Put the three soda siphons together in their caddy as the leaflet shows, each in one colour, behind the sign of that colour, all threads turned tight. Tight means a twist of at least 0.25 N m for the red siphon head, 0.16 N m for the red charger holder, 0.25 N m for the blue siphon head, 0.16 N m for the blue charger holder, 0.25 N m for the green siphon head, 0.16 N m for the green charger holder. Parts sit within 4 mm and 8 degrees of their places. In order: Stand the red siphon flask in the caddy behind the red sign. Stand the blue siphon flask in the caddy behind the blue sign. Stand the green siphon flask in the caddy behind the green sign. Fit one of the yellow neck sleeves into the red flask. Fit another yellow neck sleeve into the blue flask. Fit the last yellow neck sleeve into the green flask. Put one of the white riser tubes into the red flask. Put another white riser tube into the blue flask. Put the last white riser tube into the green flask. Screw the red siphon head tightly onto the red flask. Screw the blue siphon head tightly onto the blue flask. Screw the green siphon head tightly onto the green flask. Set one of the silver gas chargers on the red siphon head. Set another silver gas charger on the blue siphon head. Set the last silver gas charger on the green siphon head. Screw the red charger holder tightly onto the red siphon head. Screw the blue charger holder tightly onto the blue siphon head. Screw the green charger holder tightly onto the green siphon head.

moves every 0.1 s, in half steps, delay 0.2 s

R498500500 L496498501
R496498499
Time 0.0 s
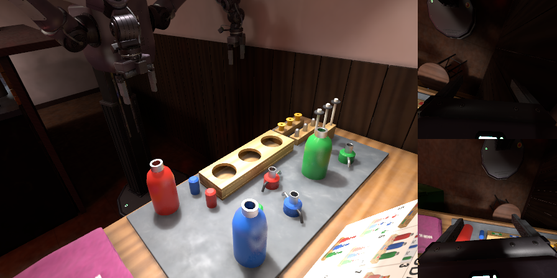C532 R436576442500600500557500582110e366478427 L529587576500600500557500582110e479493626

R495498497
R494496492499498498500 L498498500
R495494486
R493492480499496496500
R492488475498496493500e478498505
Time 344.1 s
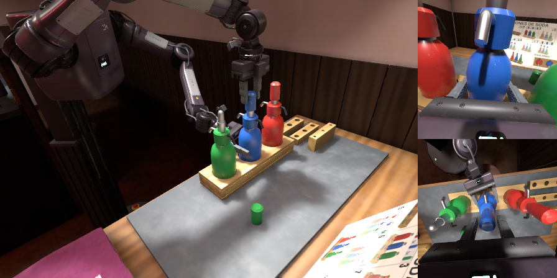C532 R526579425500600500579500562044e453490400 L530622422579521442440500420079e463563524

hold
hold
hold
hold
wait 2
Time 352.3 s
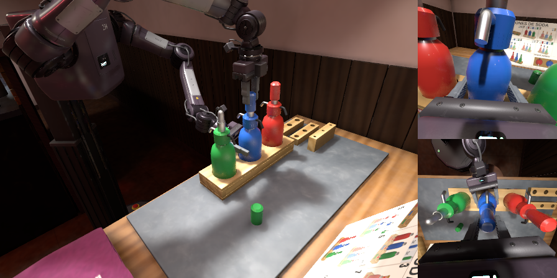C532 R526580425500600500569500572033e452489400 L530623422579521442440500420079e463563524

hold
R498498501500544500500
R498498501500588500500
R498498500500602500500
R496498499500604498500
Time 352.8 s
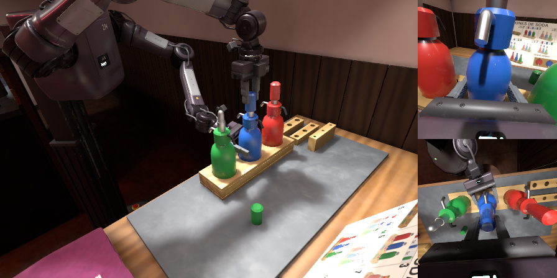C532 R526580425500600500584500554032e453490400 L530622422578521442440500420079e463563524

R496498501500604498500
R498498501500604500500
R498498501500604500500
R496498501500604498500
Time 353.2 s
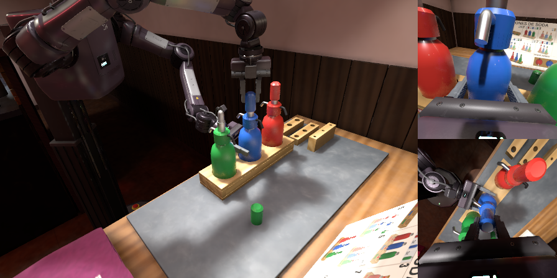C532 R526580425500600500597500477032e455495398 L530623422579521442440500420079e463563524

R496498499500604498500e504510501
R496498499500604498500e502500509
R496498501500604500500e502504509
R498498501500604500500e504508509
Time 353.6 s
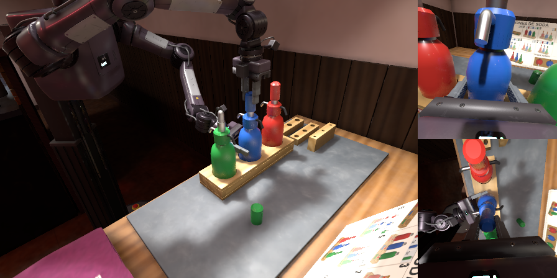C532 R526580425500600500551500414032e457499396 L530623422579521442440500420079e463563524

R498498501500604500500e502506509
R496498501500604498500e503504505
R496498501500604498500e504504507
R498498501500604500500e504510509
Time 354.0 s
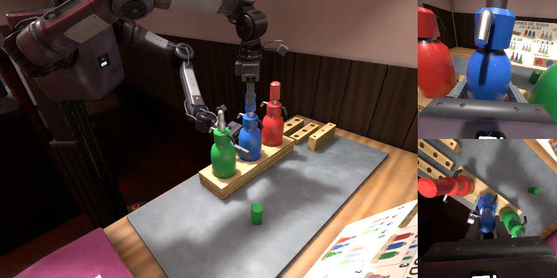C532 R526580425500600500474500403032e457499397 L530623422579521442440500420079e463563524

R498498501500604500500e503506511
R496498501500604498500e503502505
R496498501500604498500e503502505
R498498500500604500500e503506511
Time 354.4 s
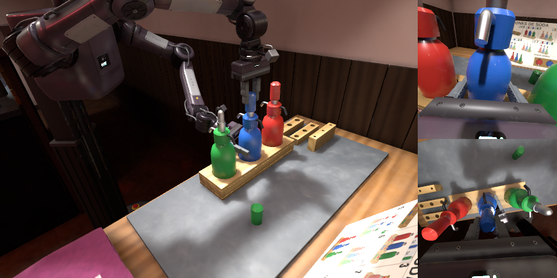C532 R526580425500600500413500451032e457499397 L530623422579521442440500420079e463563524

R498498501500604500500e503506511
R496498501500604500500e502504507
R496498501500604500500e502504507
R496498501500604500500e504508507
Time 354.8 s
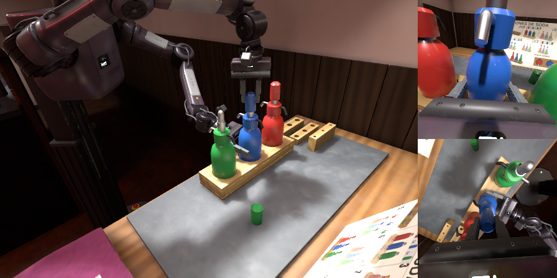C532 R526580425500600500404500529032e457499396 L530623422579521442440500420079e463563524

R496498501500604500500e504508509
R496498501500604500500e502506509
R496498501500604500500e504506509
R498498501500602500500e502508507
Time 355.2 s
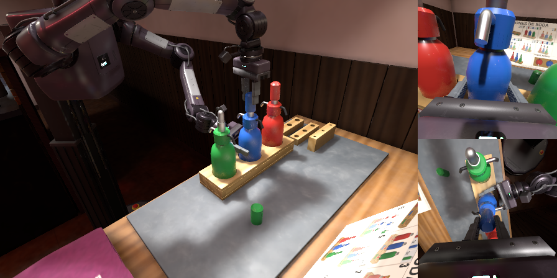C532 R526580425500600500454500589032e457499396 L530623422579521442440500420079e463563524

R498498501500584500500
R496498501500562500512
R496498501500534500500
R496498499500512500500
